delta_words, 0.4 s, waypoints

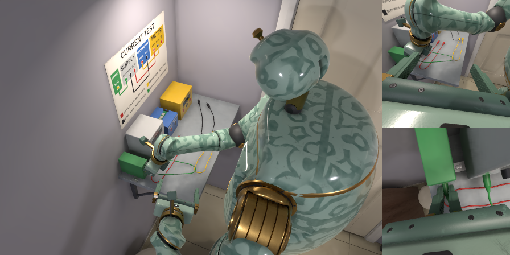R -170 943 668, -40 90 17, 38 -1 92, 11. L -44 803 499, 9 32 94, 96 21 -17, 110. Base. Camera 993, 0 72 69, 100 0 0

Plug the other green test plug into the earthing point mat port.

R up 1 tipleft 1 open 12 L right 0 ccw 1 tipright 1 B500500500
